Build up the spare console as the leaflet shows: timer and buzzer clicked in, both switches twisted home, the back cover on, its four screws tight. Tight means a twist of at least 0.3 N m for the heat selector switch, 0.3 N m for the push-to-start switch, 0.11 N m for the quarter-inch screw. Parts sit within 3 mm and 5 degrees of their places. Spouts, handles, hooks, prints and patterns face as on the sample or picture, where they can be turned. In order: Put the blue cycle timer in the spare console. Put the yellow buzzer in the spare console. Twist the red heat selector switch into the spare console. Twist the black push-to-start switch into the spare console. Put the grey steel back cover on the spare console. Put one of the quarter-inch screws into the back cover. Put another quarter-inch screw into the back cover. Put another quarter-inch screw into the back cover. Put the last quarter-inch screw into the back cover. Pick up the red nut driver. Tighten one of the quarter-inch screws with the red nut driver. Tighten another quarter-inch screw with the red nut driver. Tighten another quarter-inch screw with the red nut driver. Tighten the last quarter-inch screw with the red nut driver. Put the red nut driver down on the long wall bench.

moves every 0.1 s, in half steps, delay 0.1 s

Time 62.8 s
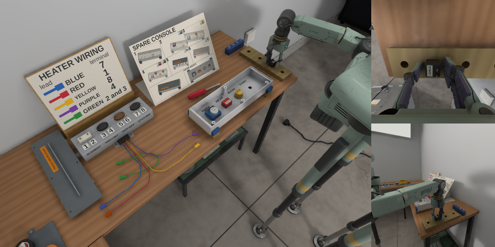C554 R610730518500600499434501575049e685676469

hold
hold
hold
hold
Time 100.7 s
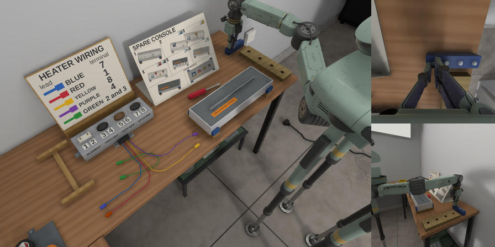C554 R557727551500600500575500566005e623671489

hold
R500490500
R500472500
R502444495500492500500
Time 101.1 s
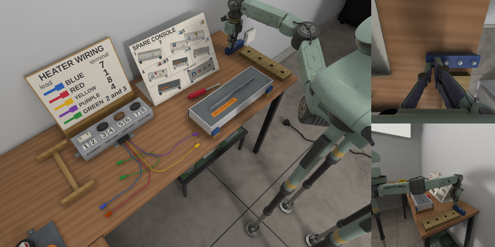C554 R557725551500600500575500566005e623671489

R507418483503478501500
R514414468507460502500
R521432451511438501500
R526462440512424498500
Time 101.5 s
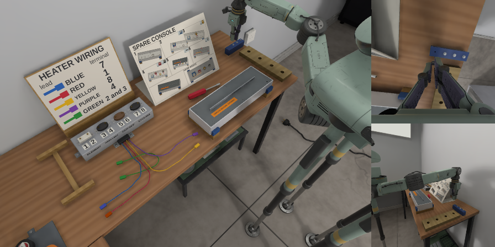C554 R559710546498600504560498580005e627663487

R527482438512418498500
R529494437512418498500
R529498435513416495500
R527500436512418492500
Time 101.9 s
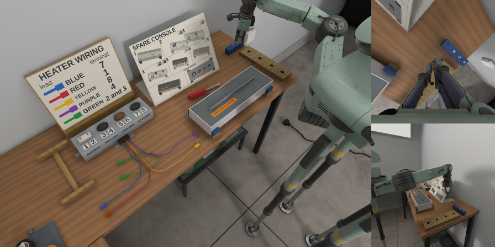C554 R565706533495599513505487599005e644660482

R527500436511418490500
R529500435509418489500
R529500435508418487500
R527500438506420487500
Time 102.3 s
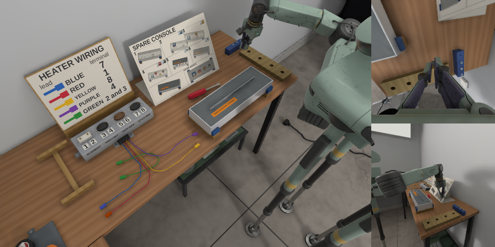C554 R571705519493598519447481582005e657661477

R527502436506420485500
R529502435503418484500
R527502436501420483500
R529502435498420482500
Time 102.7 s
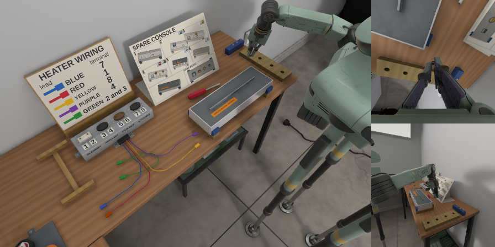C554 R577706505492598519408486537005e666663472

R529502435496420482500
R527502436492420484500e523508486
R527504436490418484500e522488478
R527504436489418487500e521494480
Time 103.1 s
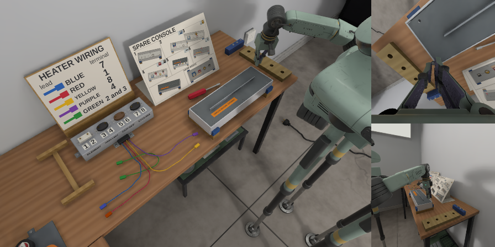C554 R582706492495599513402498479005e672666469

R529502435490418489500e522490478
R529508437488420489500e521500482
R526518440489424491500e516522492
R519526451490438495500e513536500
